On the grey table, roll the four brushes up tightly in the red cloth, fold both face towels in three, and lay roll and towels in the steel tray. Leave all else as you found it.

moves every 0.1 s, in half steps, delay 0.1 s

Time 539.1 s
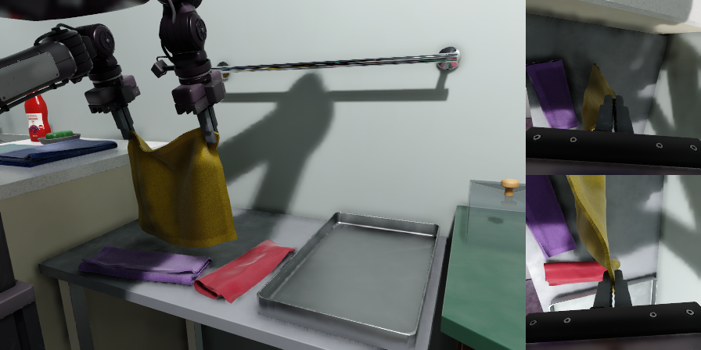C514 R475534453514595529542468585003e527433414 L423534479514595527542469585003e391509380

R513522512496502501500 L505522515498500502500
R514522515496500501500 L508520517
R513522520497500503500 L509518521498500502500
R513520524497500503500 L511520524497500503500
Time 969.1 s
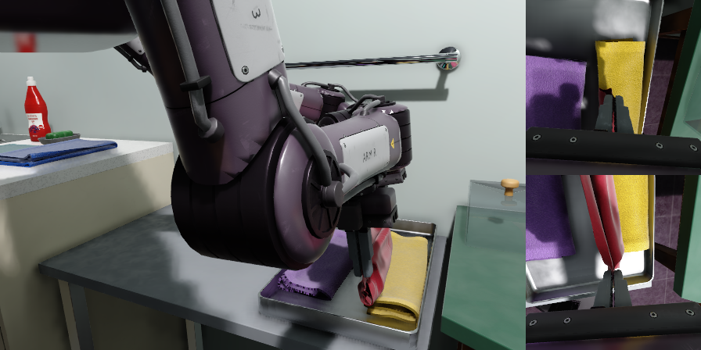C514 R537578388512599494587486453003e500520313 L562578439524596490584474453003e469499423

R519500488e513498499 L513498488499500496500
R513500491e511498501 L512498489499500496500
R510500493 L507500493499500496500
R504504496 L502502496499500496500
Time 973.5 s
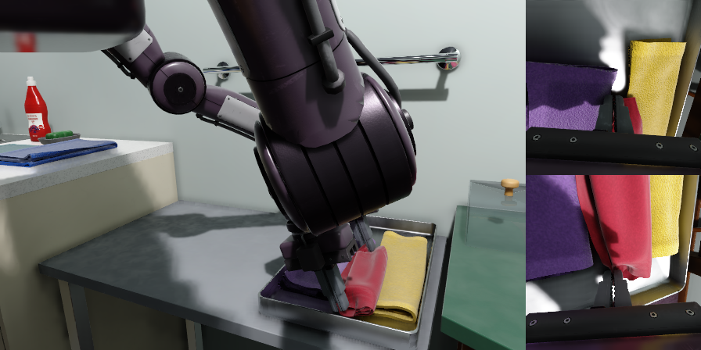C514 R530595392532593484582464455003e512515318 L555594443533593486581464454003e463503425

L496504498501500501500
hold
hold
R497500497
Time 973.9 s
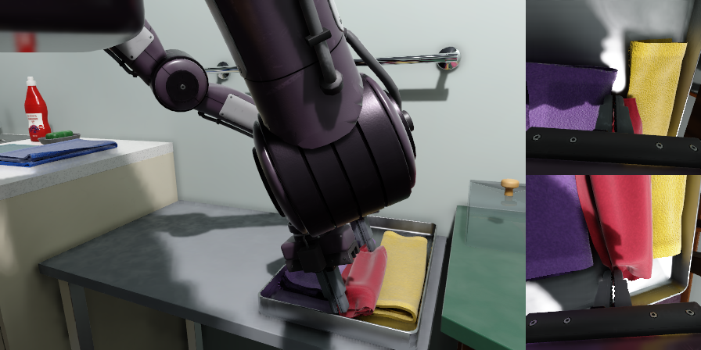C514 R530595392530594485583466455003e512515317 L555595443532594487581465453003e464502425

L497504497
R499500496 L499502499
R499498496
L497502500
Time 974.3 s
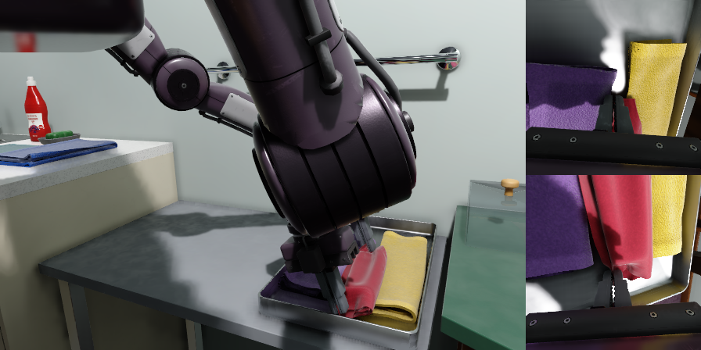C514 R529596391530594485583466455003e512516317 L555595444532594487582466453003e465502425

R499500496
hold
R497498497
R497498497
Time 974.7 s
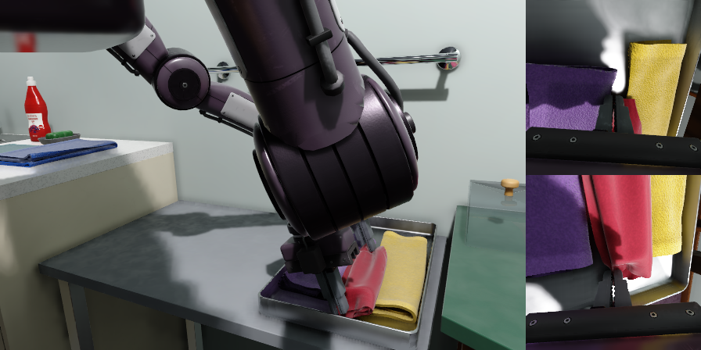C514 R529596391530594485583466455003e512516316 L555595444532594486582466453003e465501425

hold
hold
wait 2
R500498500 L497500497
R500496500499500499511 L496498496500500503511
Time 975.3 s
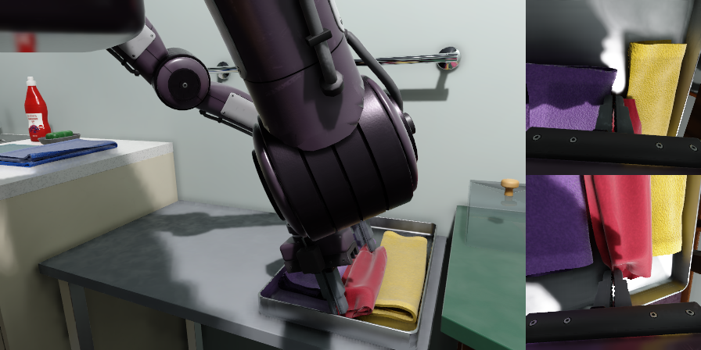C514 R529595391530594485583466455003e512516316 L555595444532594486582466453003e465501425

R500496500
L496500496500500500500
hold
hold
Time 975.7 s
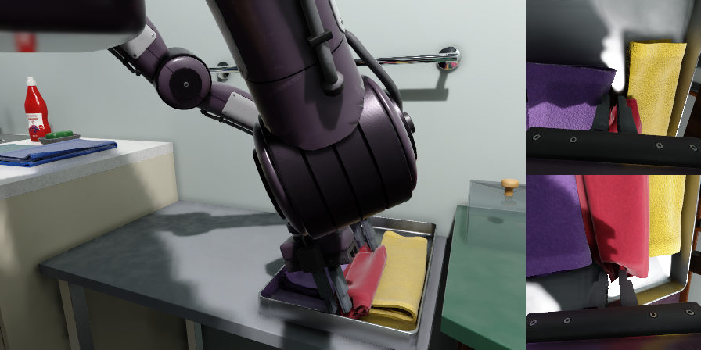C514 R529595391531594484582465455014e512516317 L555594443531594486582466453009e465501425

hold
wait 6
L493500498
R497496500 L493498498
R496492501 L492494500
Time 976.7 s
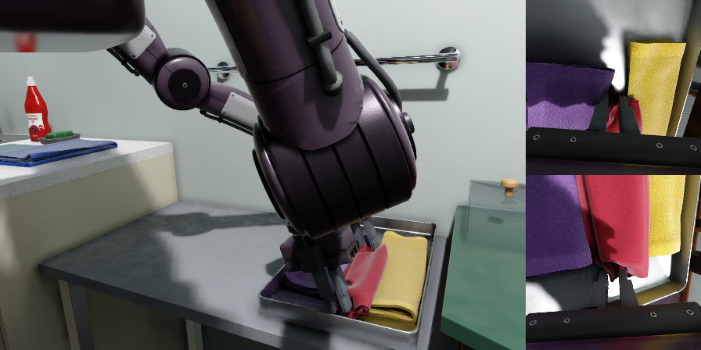C514 R529595391531594484582465455014e512516317 L555594443531594486582466453013e465501425

R494486500 L490488501
R492482500 L490484504
R492480500 L491478502
R492478500 L491476502
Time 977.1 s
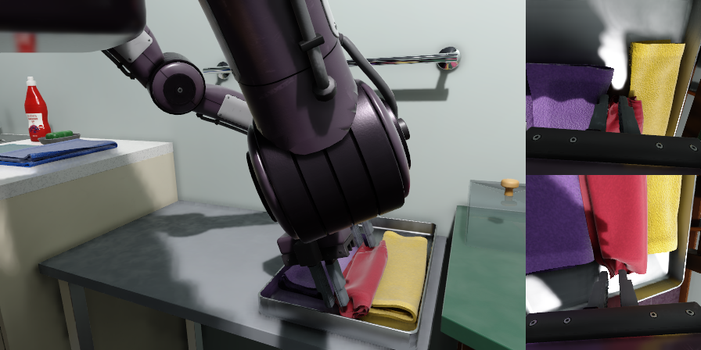C514 R528592391531594484582465455014e511516316 L554592444531594486582466453014e462503425

R492480500 L493478501e492506497
R494480497 L496478501
R499482496 L500480500
R503484494 L503482497
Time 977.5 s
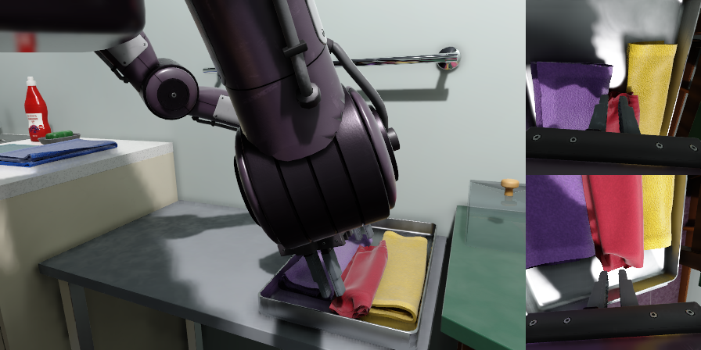C514 R527588392531594485582465455014e509517315 L553587445531594486582466454014e459505425

R507484493 L506482495
R509484492 L510482493
R506490495 L506488495
hold
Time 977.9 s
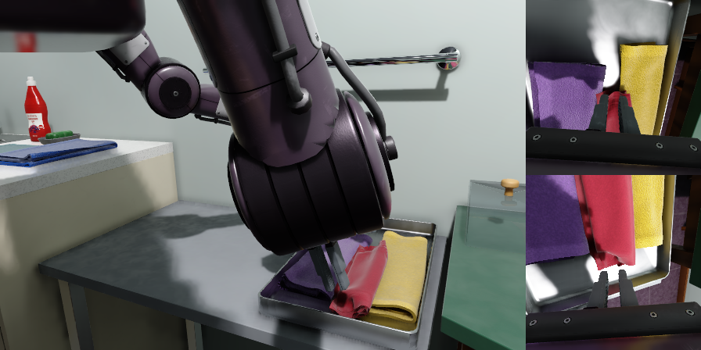C514 R528585390531594485582465455014e508518314 L555584444531594486582466453014e460505425

R499498499
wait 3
R500498500501500501540 L499496496501500501540
R503494503503500503540 L499494493503500503540
R504492504503500506540 L498492491503500503540
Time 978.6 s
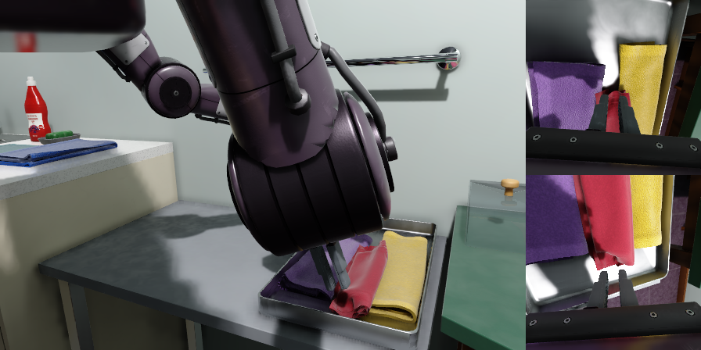C514 R529584391531594485583466455014e508518314 L555584444530594486582467453014e460505425

R504494504503500506540 L496494490501500504540
R504494504503500506540 L498494491503500506540
R507494505504500504540 L498492491504500504540
R507494505504500504538 L498492491504500504540
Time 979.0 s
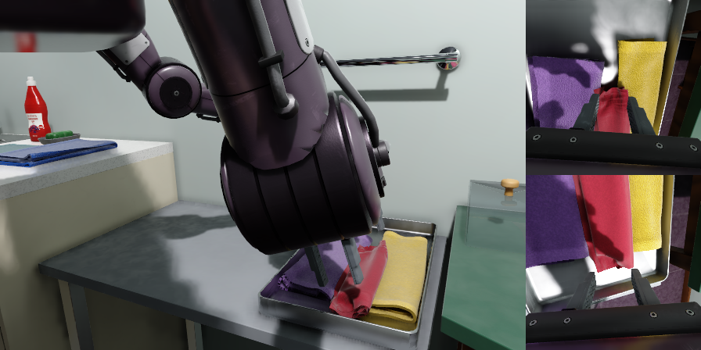C514 R530583392527595486584470455049e506518314 L555583443528595488583470453039e461505424

R505494506503500506500 L496496490503500506527
R505496506503500506500 L498496489503500506500
R505496506503500506500 L498496491503500506500
R507496505503500506500 L498494491503500506500
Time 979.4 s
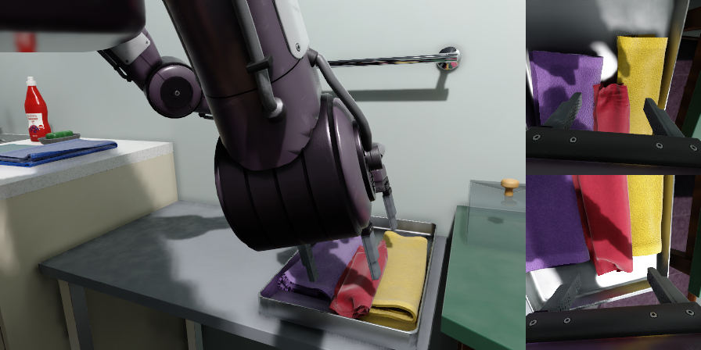C514 R531582394523597489585475454094e506518315 L554582441524597490584475452088e461505423

R505498506504500504500 L498496489503500506500
R505498506504500504500 L498496489504500504500
R507496507503500506500 L496496490504500504500
R507496507503500506500 L495498491503500506500
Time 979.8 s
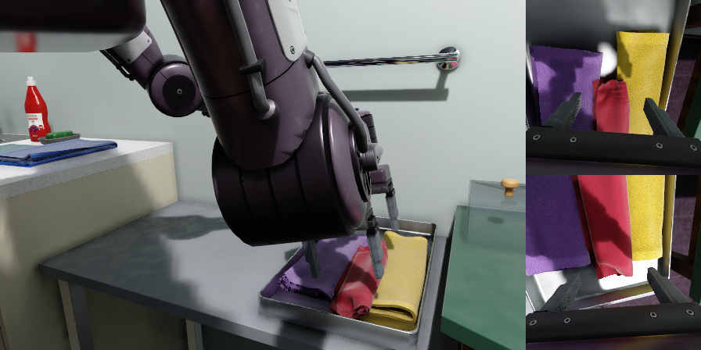C514 R533582395519598491586479453094e505518316 L554582439520598492585479452088e463504423

R507498507504500504500 L495498491501500504500
R505500506503500503500 L496498490501500504500
R504498507503500506500 L495498488503500506500
R504498507503500506500 L496498490504500504500
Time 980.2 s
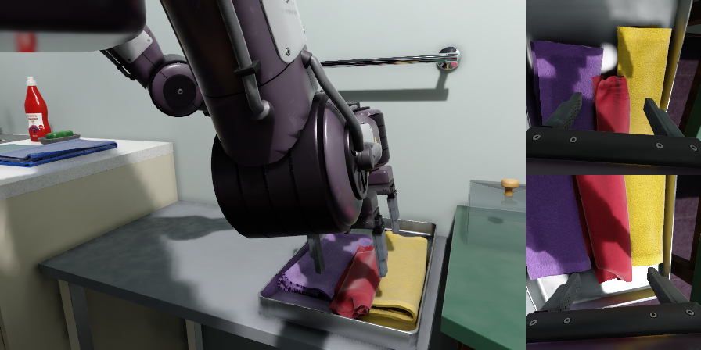C514 R535582397515599493587484453094e505518318 L554582438516599494586483451088e464504422

R505500506503500506500 L496498490504500504500
R505502506503500506500 L496500490501500504500
R504502507504500504500 L496502490501500504500
R504502507504500504500 L496502490501500504500
